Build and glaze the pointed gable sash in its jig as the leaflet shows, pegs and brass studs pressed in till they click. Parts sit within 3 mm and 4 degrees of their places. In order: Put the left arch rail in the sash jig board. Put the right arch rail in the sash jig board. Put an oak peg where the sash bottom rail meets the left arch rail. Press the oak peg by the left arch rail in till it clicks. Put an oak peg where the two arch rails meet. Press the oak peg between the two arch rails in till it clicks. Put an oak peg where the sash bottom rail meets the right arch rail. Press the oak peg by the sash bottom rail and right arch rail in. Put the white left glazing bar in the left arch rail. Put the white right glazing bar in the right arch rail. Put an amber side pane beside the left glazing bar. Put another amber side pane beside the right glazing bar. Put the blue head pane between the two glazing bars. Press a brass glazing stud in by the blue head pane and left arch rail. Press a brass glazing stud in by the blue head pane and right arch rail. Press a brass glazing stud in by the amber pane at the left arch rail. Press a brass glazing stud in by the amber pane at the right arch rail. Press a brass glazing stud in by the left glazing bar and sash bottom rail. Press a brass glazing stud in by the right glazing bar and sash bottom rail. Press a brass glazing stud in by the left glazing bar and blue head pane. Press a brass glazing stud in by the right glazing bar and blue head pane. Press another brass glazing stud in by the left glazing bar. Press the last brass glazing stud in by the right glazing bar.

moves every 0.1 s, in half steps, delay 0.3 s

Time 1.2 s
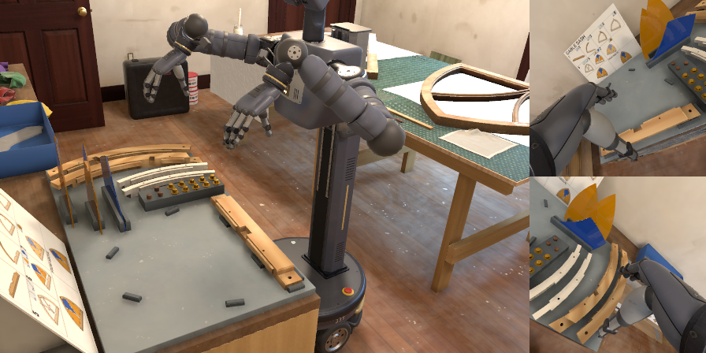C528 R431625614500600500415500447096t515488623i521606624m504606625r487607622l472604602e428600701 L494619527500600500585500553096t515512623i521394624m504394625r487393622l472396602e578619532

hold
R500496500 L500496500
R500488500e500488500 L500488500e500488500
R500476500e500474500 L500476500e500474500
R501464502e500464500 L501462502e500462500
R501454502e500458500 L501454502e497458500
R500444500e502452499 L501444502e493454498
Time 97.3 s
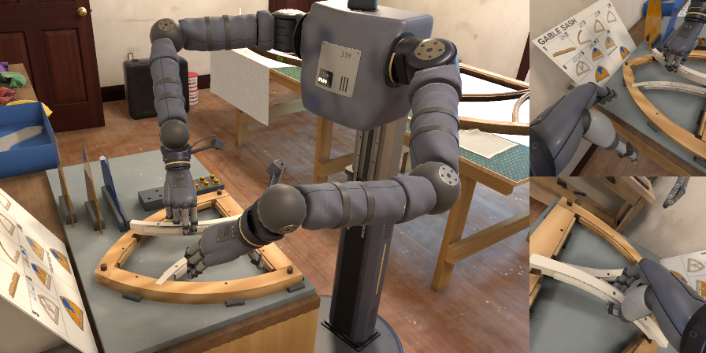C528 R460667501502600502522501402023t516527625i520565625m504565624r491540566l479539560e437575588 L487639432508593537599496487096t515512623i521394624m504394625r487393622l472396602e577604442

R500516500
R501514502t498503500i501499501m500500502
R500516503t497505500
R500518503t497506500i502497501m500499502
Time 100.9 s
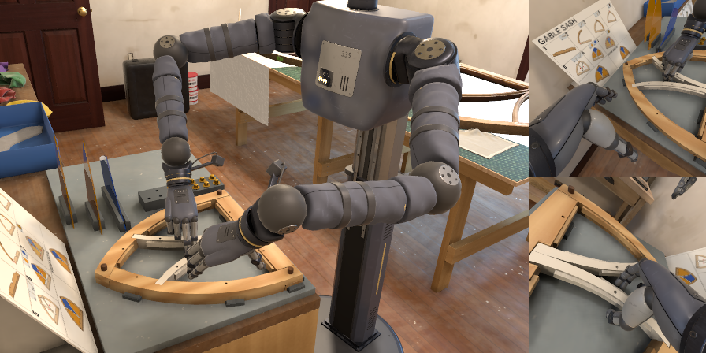C528 R460678501504600497521496402046t512515623i518576625m504576626r491540566l479539560e438586590 L487639432508593537599496487096t515512623i521394624m504394625r487393622l472396602e577604442

hold
hold
Re501512510
Re504534523
Re509552535
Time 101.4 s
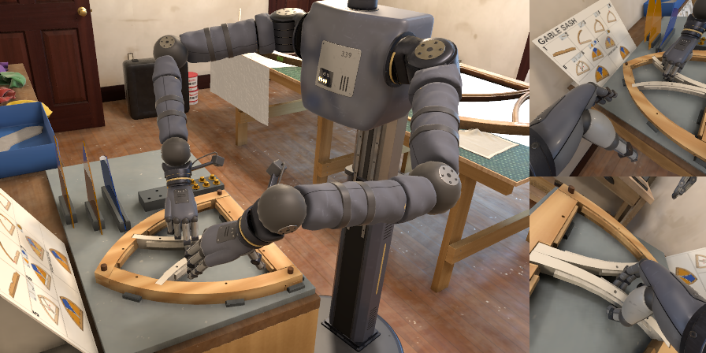C528 R460678501504600497521496402037t513521624i521572625m504573626r491540566l479539560e438586590 L487639432508593537599496487096t515512623i521394624m504394625r487393622l472396602e577604442

Re512554532
Re515552529
Re518554527
Re519552525
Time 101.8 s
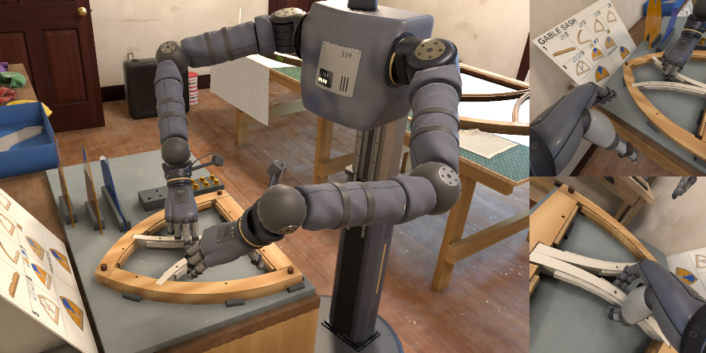C528 R460678501504600497521497402037t513521624i521572625m504573626r491540566l479539560e439592594 L487639432508593537599496487096t515512623i521394624m504394625r487393622l472396602e577604442

Re522554523
Re526554520
Re529554518
Re533554514
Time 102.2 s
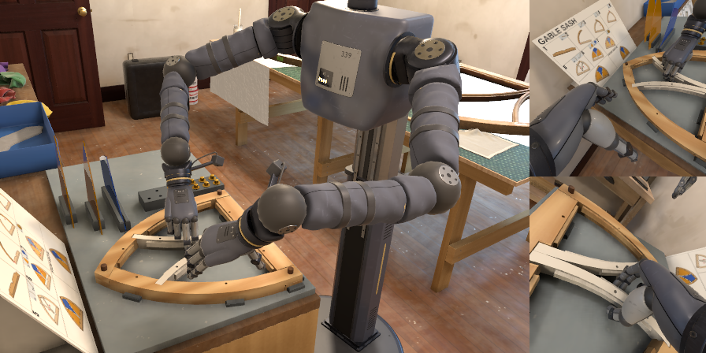C528 R460678501504600497521497402037t513521624i521572625m504573626r491540566l479539560e443603599 L487639432508593537599496487096t515512623i521394624m504394625r487393622l472396602e577604442

Re536552511
Re536552508
Re539552506
Re544552502
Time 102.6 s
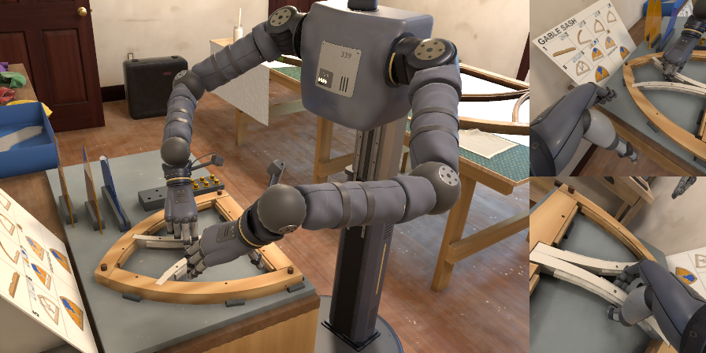C528 R460678501504600497521496402037t513521624i521572625m504573626r491540566l479539560e449615603 L487639432508593537599496487096t515512623i521394624m504394625r487393622l472396602e577604442

R502500499498498501500e548550498
Re550550494
R500500500500500500500e552548489
Re539534490
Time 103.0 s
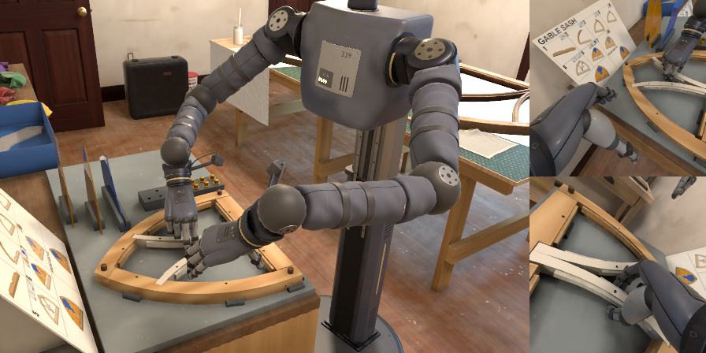C528 R460678501504600497521496402037t513521624i521572625m504573626r491540566l479539560e457626604 L487639432508593537599496487096t515512623i521394624m504394625r487393622l472396602e577604442

hold
hold
R500480500t502502500i503499500m502498499
R498458501t502505500i503498500m502496499l500500499
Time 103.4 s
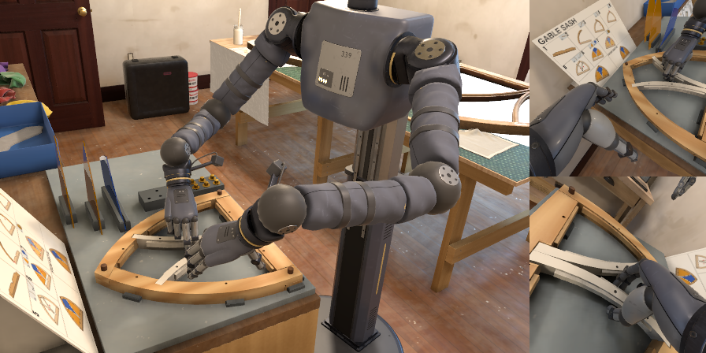C528 R460678501504600497522496402037t513521624i521572625m504573626r491540566l479539560e467635602 L487639432508593537599496487096t515512623i521394624m504394625r487393622l472396602e577604442

R492430509497506497500t501501501m502499500l501500500
R479416521495512488500t501507499i500496499m501496499l500500499
R451426545487526476500t500499500i501500500m501501500l500500501
R429446567481538463500i500501500m500501500
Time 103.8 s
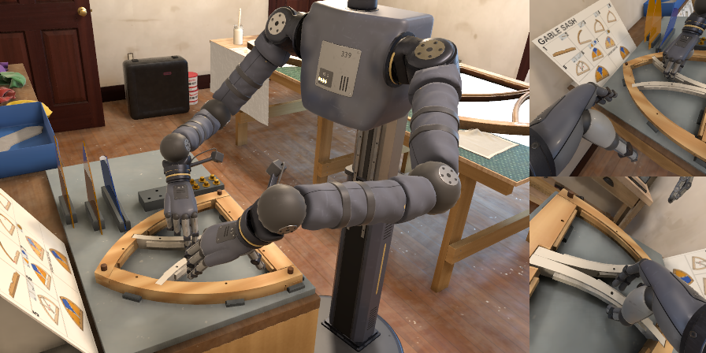C528 R460674501504600497522496402034t515523624i523572625m505571625r491540566l479539560e467635602 L487639432508593537599496487096t515512623i521394624m504394625r487393622l472396602e577604442

R420456582477544459500t500496501
R420452585476546460500
R426446583474548461500e529494586
R430438582472548461500
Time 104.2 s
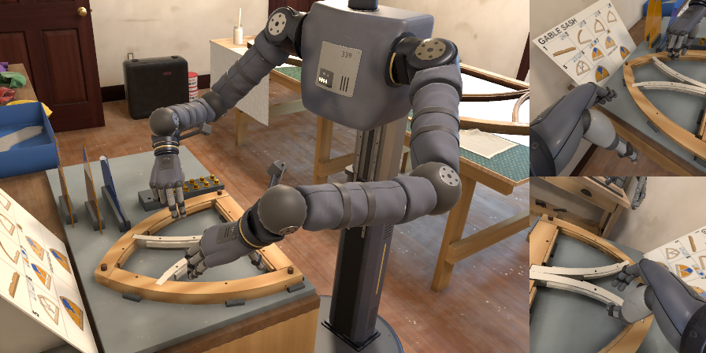C528 R451659509518597486502485401030t515525624i524570625m507570625r491540566l479539560e464631613 L487640432508593537599496487096t515512623i521394624m504394625r487393622l472396602e577604442

R430434582471548464500
R428436579473550465500
R420448569473550465500
R408460559473550465500
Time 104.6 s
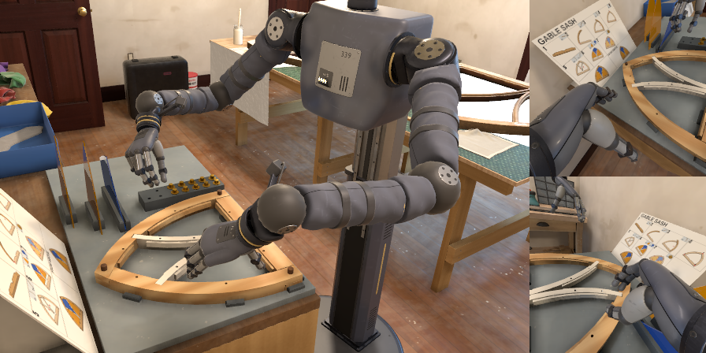C528 R436646526535584459463472411033t515522625i523571625m506571625r491540566l479539560e470630632 L487640432508593537599496487096t515512623i521394624m504394625r487393622l472396602e577604442

R394476542474552467500
R386490530475552468500
R387500519479548470500
R397506513482542473500
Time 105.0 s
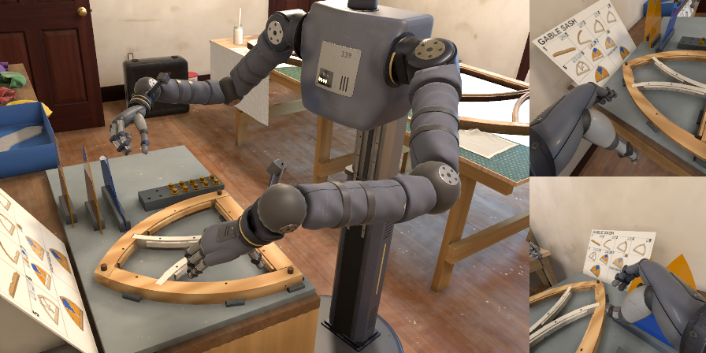C528 R419634540533564430428470438033t515522625i523571625m506571625r491540566l479539560e476629641 L487639432508593537599496487096t515512623i521394624m504394625r487393622l472396602e577604442

R422506507487532482500
R449506505492522488500
R474504501498512494500
hold
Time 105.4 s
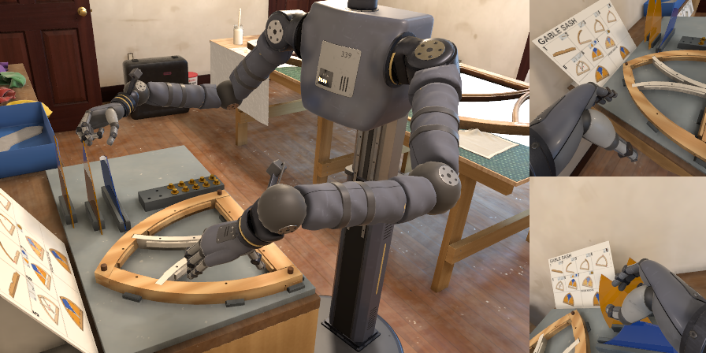C528 R395632544518545413406481471033t515522625i523571625m506571625r491540566l479539560e475631636 L487639432508593537599496487096t515512623i521394624m504394625r487393622l472396602e577604442

hold
hold
R508508485
R518518469499500498500
